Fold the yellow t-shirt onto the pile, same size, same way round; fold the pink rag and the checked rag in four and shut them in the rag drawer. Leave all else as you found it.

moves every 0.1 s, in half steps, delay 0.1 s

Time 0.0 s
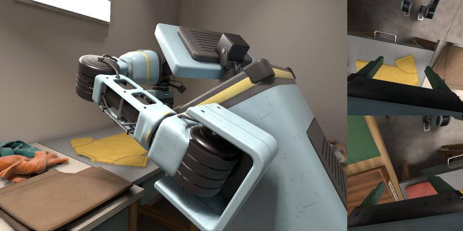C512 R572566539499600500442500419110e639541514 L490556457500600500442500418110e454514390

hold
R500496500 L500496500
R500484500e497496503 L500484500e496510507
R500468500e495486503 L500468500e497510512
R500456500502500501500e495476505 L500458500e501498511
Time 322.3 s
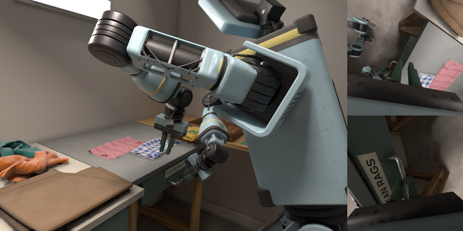C512 R517623480444574537562567459014e553542525 L497579444483598512408480533016e466491381

hold
R502500501498500499496
hold
hold
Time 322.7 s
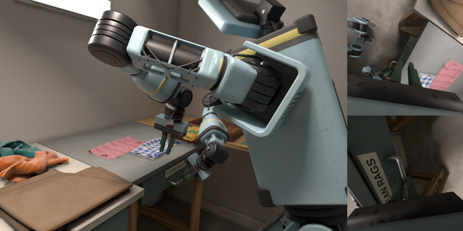C512 R517623480444574536563567460011e553542525 L497579444483598512408480533016e466491381

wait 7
R502500499
R507500496498504501500
R510500492497506503500
R515500490
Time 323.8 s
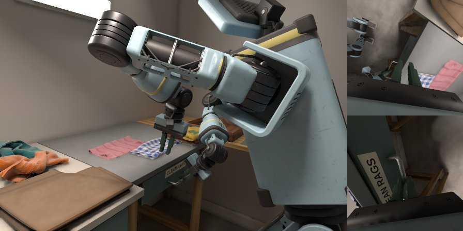C512 R517623480444574536563567460011e553542525 L497579444483598512408480533016e466491381

R518500486498504501504
R523500485
R523500485
R521500485
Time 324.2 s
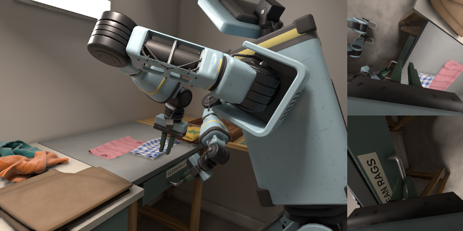C512 R518623479443573537561568460011e554543525 L497579444483598512408480533016e466491381

R521500485497504497500
R523500485
R523502483495502497500
R523502483495502497500
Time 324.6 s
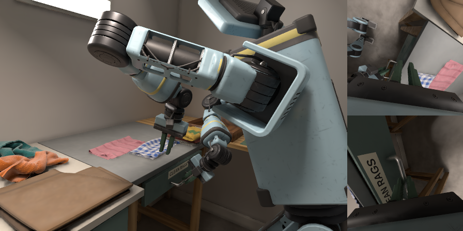C512 R520623478444574537561568460011e554544524 L497579444483598512408480533016e466491381

R521502485493502496500
hold
hold
hold
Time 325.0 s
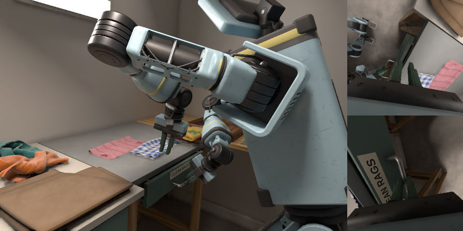C512 R522623477445575537562566459011e554545524 L497579444483598512408480533016e466491381

R521500485493502496500
R531500477492500492500
R538500473492500492500
R538500473490502491500e501506496
R539500471490502491500
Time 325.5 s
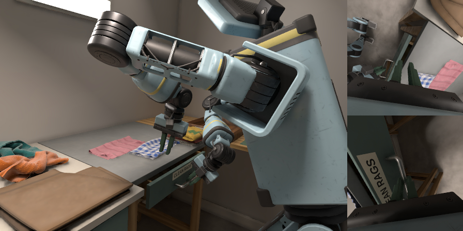C512 R525623474447577535565563458011e554546524 L497579444483598512408480533016e466491381

R539500471490502491500
R542500468490502491500
R544500468490502491500
R544500466489500489500
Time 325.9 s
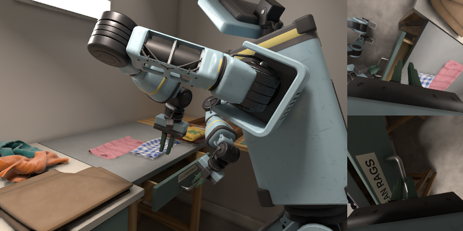C512 R531623471452581532568558455011e554547523 L497579444483598512408480533016e466491381

R544500468489500489500
R542500468488502491500e503510495
R542500466489502489500
R542500468489502489500
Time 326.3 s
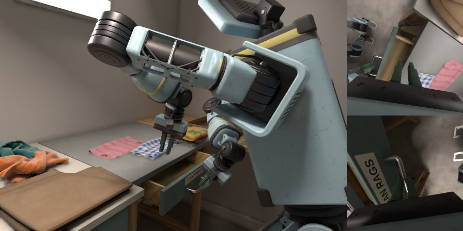C512 R538623466457586528572551453011e555549522 L497579444483598512408480533016e466491381

R542500468488502491500
R539498469490502491500
R537498471490502491500
R534498472490502491500
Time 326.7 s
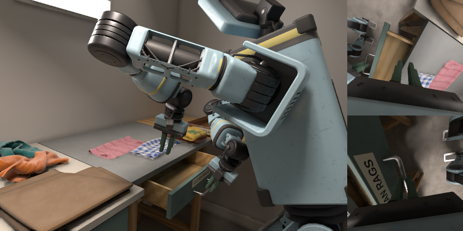C512 R545623462463590525575545451011e556551521 L497579444483598512408480533016e466491381

R532498473491502494500
R522498479493502496500
R514498485
hold
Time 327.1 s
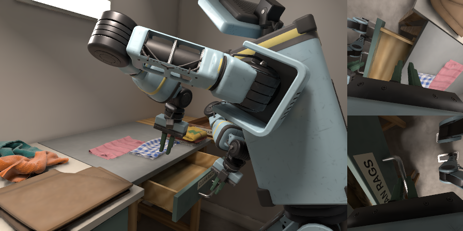C512 R549623459466591523577540450011e557553520 L497579444483598512408480533016e466491381

hold
R512498487493502496500
R515500483
R518500480491500494500
R520500479489500493500
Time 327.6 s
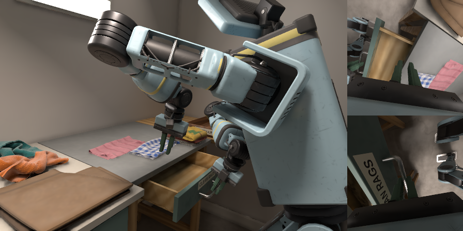C512 R550623459468592522577539450011e557553520 L497579444483598512408480533016e466491381

R520500479
R520500479491502495500
R520500479491502494500e501504498
R518500480489502493500
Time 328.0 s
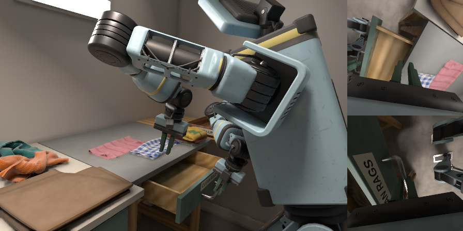C512 R552623457470594519578535449011e558554521 L497579444483598512408480533016e466491381

R518500480491500494500
R518500480491500494500
R520500479491502494500
R520500479491502494500
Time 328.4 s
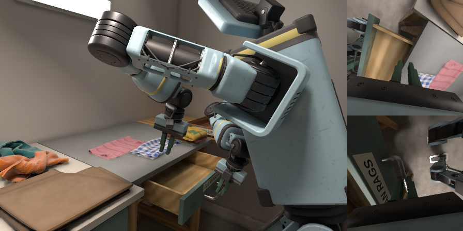C512 R554623456474595517580531449011e557554520 L497579444483598512408480533016e466491381

R518500478491502494500
R518500480491502494500
R518500478489502495500
R518500478489502495500
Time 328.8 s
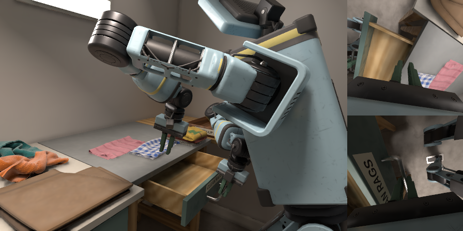C512 R557623454477596515581527448011e558555520 L497579444483598512408480533016e466491381

R518500478491502494500
R518500478491502494500
R518500478491502494500
R518500478491502494500
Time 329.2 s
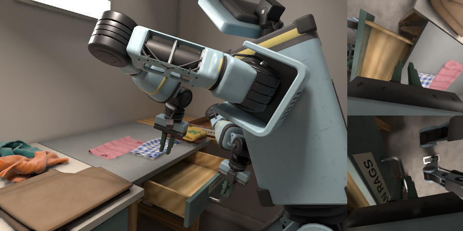C512 R559623452481597513582523447011e559556520 L497579444483598512408480533016e466491381

R518500478491502495500
R518500478489502495500
R518500478489502493500
R518500478491502494500
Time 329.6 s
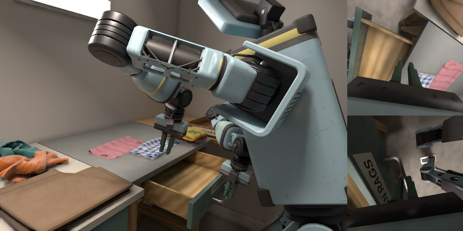C512 R562623451484598511582520447011e559557520 L497579444483598512408480533016e466491381

R518500478491502494500
R518498478491502494500
R518498480489502493500
R518498480
